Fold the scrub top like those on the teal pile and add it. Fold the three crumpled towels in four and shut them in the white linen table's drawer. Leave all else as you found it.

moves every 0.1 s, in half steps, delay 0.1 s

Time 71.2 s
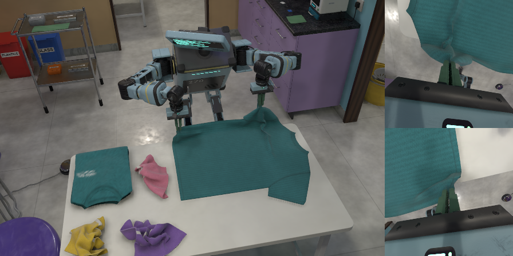C541 R471820622501600494401500483006e403780662 L580802647501600492401500483004e629772706

R504494470510500503500 L509488439506500500500
R504496470510500503500 L509494441506500498500e459482467
R505502468510500503500 L509506441506500498500e458478471
R503508468508500501500 L509514439506498500500e458490471
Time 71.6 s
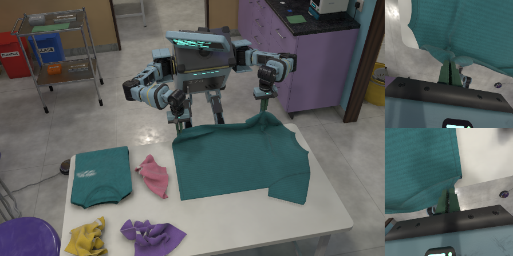C541 R472819615500600501401500483006e409780659 L583801634501600497401500483004e621770699

R504510470508500501500 L509520439506500500500e455502466
R504512470510500503500 L509524441506500500500
R504510470510500503500 L509522441504500500500
R504510472508500501500 L509522443504500500500
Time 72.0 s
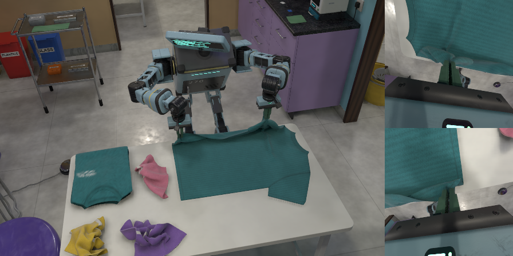C541 R473821609498600508401500483006e417781656 L585805621499600502401500483004e611770691

R504508476506500500500 L508520454504500500500
R501506482506500500500 L505514468
L503508482500500498500
hold
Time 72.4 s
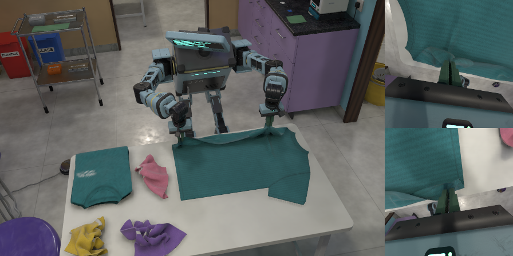C541 R473823604498599513402500483006e424782654 L587808613499600505401500483004e599772684

R500500500
hold
hold
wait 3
R500500502 L500500502
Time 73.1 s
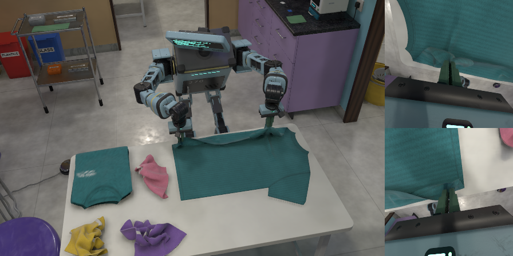C541 R473823604498599513401500483006e424782654 L587809612500600505401500483004e598772683

R500500504 L500500504 B501500500
R500500506 L500498506 B503500500
R499500508 L499500508 B504500500
R499502508 L499500510 B505500500
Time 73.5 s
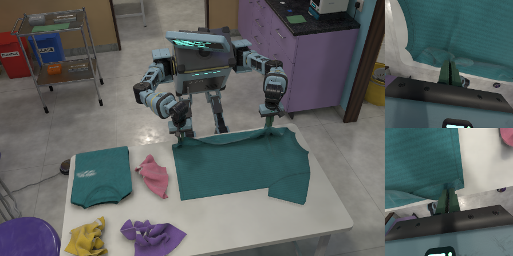C541 R474823605498599513402500483006e424782654 L587808612500600505401500483004e599772683

R499500512 L499500512 B506500500
R499500514 L499500514 B507500500
R497500516 L499502516 B508500500
R499500518 L497500518 B509500500
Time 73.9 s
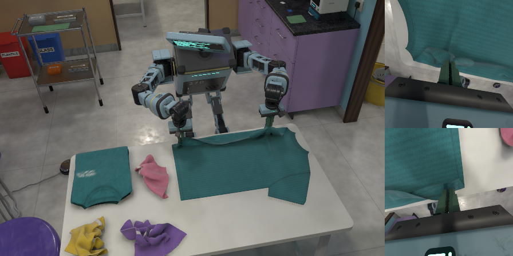C541 R474823605498599513402500483006e422782652 L587808612500600505401500483004e603772682

R498500520e484496505 L498500520 B510500500
R498500520e483494507 L498500520e521494514 B511500500
R496500522 L498500522 B511499499
R496498522 L496498524 B512499499
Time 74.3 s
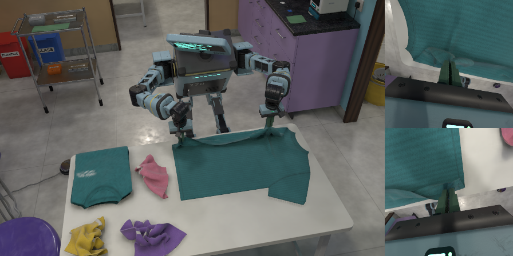C541 R474823605498599513402500483006e419782649 L587809612500600505401501483004e609772681

R496502526 L496502526 B513500500
R498500526 L498500526 B514500500
R500500528 L500500528502500502500 B514500500
R498500530 L496498530 B514500500
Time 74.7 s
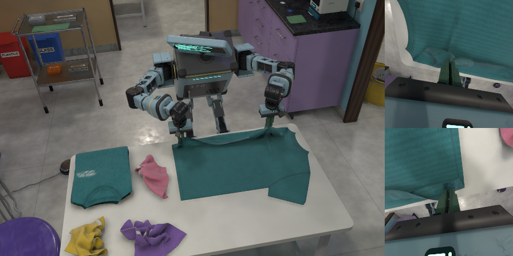C541 R474823604498599513401500483006e415782645 L587809612499600505401500483004e615772679

R495500532 L495498532 B515500500
R497500532 L497500532 B516500500
R498500530502500500500 L497500532 B517500500
R497500532 L495500534 B517500499
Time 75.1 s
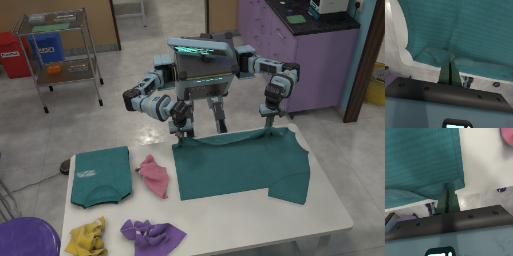C541 R474823605498599513401500483006e412783640 L587808612499600505401500483004e621773676

R495500534 L495500534 B517499499
R495500534 L495500536 B517499500
R495500534e481494511 L497500536500498500500e520496520 B517500500
R497500534 L497500536e520494522 B517500500
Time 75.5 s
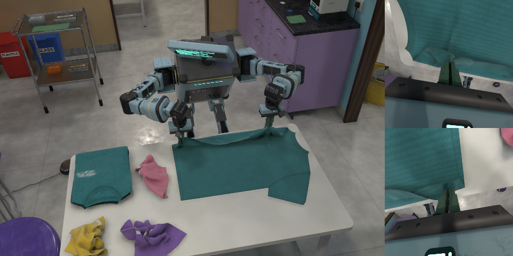C541 R474823605498599514401500483006e409783635 L586808612499600505401500483004e626773672

R497498534 L497498534 B517500500
R495500534 L495500534 B517500500
R495500534 L495500536 B518500499
R497500534 L497500536 B518500500
